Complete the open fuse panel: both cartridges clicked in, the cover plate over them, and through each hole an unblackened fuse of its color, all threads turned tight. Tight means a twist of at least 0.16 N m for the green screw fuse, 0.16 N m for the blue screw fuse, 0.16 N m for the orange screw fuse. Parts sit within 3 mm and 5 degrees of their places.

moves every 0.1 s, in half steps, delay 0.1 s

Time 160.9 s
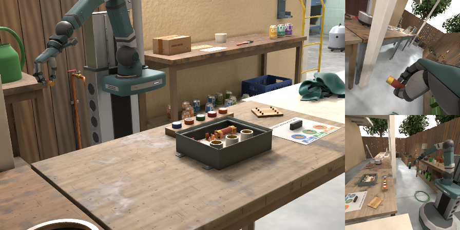C518 R366595661507597476426489433016t515529624i520560625m504560625e425510762

R500500500 B544497429
B547497423
B550496421
B552495417
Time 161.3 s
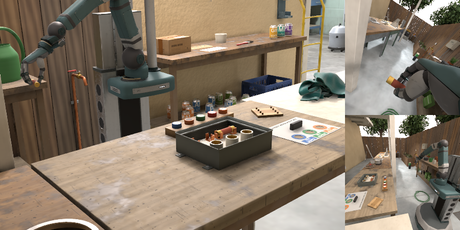C518 R353595660503597476414489449016t515529624i520560625m504560625e430510747

B553495416
B554495418
B554495419
B553495421
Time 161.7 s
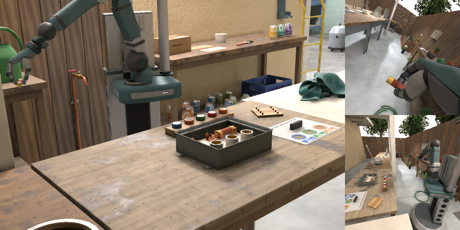C518 R336595664496597476405490472016t515529624i520560625m504560625e433510729

B551495424
B548495429
B545496435
B542496442
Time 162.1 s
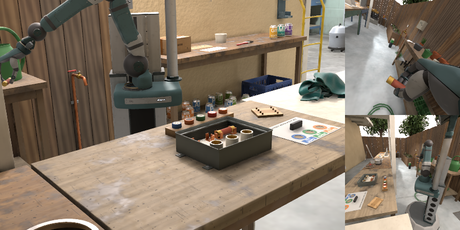C518 R321595671491597477401490496016t515529624i520560625m504560625e431510711

B538497447
B533497454
R500498500 B527498462
B521498471
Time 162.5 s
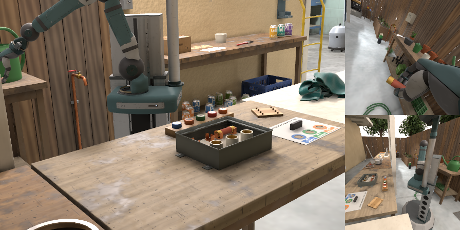C518 R312595677487597479401490513016t515529624i520560625m504560625e427510698

B515498479
R500500500 B509498487
hold
hold
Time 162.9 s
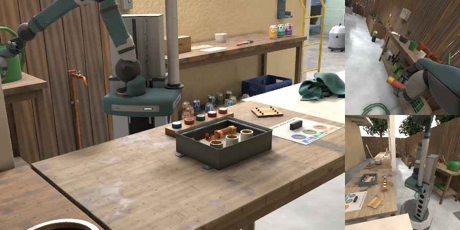C518 R308595679486597480403490520016t515529624i520560625m504560625e424510692

hold
hold
hold
hold
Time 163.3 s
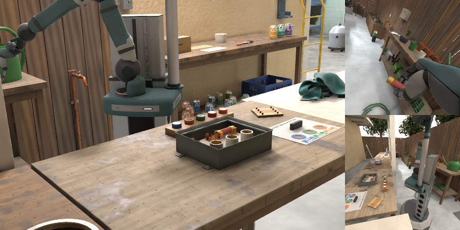C518 R309595679486597480403490520016t515529624i520560625m504560625e424510692

hold
hold
R502500497 B500500500
R511500478500494503500
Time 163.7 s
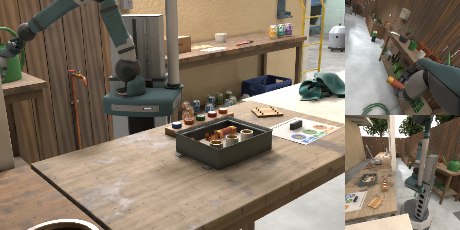C518 R308595680485597480403490520016t515529624i520560625m504560625e424510692

R522500456501488508500
R533500433502482514500
R542500414503476517500
R544502404503474517500
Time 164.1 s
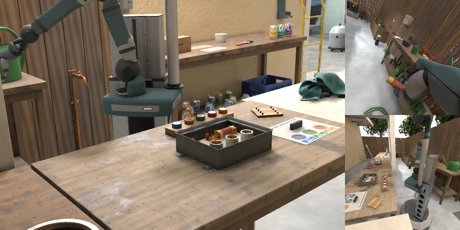C518 R313595671481596480402483512016t515529624i520560625m504560625e429509691

R545500399500474517500t499508498m501496498
R548500396500472517500
R550502396500472517500
R554502398498472516500
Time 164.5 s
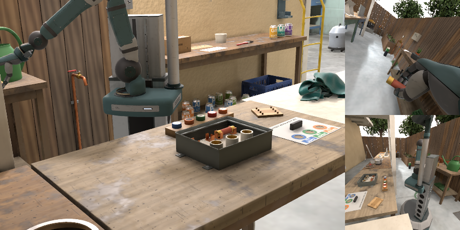C518 R322595650473593477405470491016t514529624i520560625m504560625e434508690

R557500400498472516500
R563500405499472514500
R568502409499472512500
R573502412501472508500
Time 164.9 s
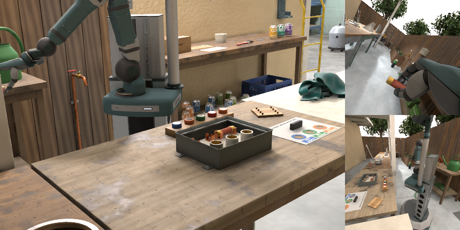C518 R334595629467590470413459472016t514529624i520560625m505560625e437507689

R576500414503472507500
R578500416501470508500
R578502416500470507500
R580502417501472506500
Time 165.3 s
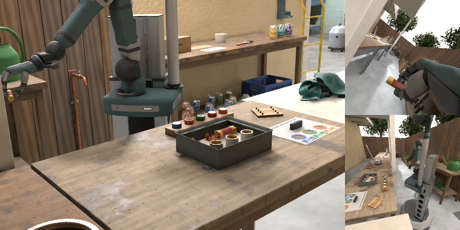C518 R349595612468588465424454454016t514529624i520560625m505560625e440507688

R583500419501472506500t501508498
R586500424501470506500
R591502428503470507500
R593502432503470507500
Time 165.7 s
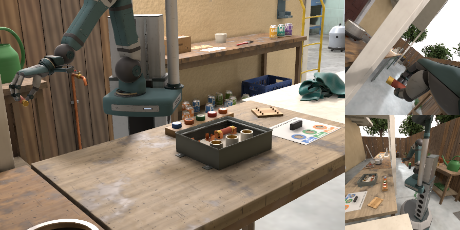C518 R366595595471587460438451439016t515529624i520560625m505560625e441507687

R596500436502472504500
R598500440503472502500
R598502440504472505500
R599502441504470505500
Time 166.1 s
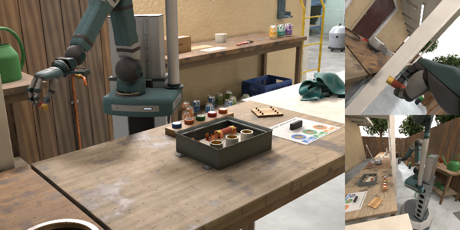C518 R386595581476587456455450426016t515529624i520560625m505560625e442507686

R593500446502474504500
R560498464500484503500
R525500486500494500500
hold
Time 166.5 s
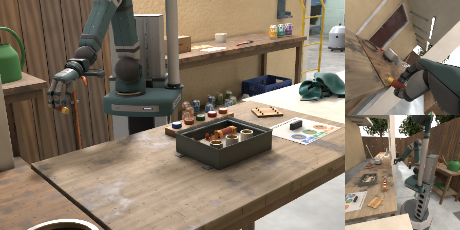C518 R403595571481587454471450418016t515529624i520560625m505560625e443508683

hold
hold
hold
R541500480502488501500
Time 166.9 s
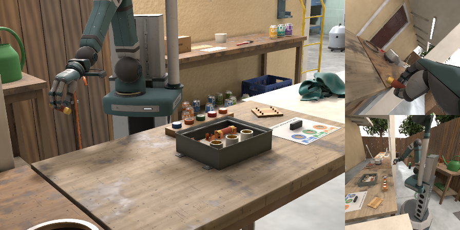C518 R404596571481587454471450418016t515529624i520560625m505560625e443508683

R584500462504476505500
R601500459504472505500
R604500464504472505500t501508498i500497499m499497499
R607500468504472505500
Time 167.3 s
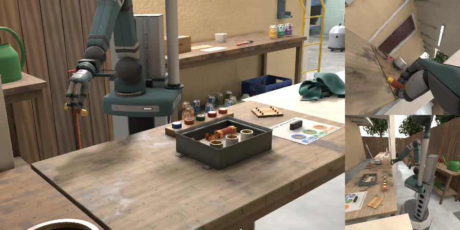C518 R421596564486587453486452414016t515529624i520560625m505560625e443508681

R609500468505472504500
R608500469505472504500
R611498469504472505500
R613500473504474505500
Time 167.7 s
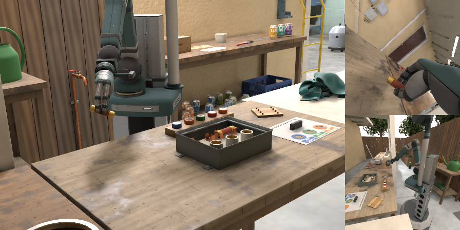C518 R444596557491589454506455411016t515529624i521560625m504560625e445508677

R614500478505474506500
R613500487506474505500
R613498493506474505500
R614498498508474506500
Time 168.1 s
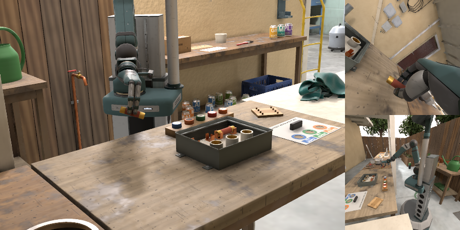C518 R467596553496590457525459412016t515529624i521560625m504560625e449510672

R616498502508474506500
R614498506508474506500
R614500506510474507500
R614500506509474509500
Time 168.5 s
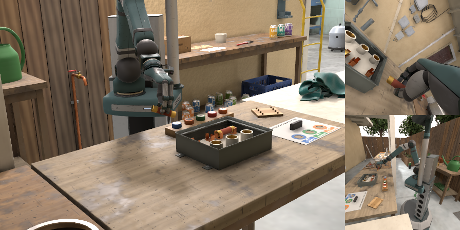C518 R491596553498593462544467416016t515529624i521560625m504560625e453511669

R613502505507476507500
R610512505505478506500
R599524507505480506500
R567536506505488504500
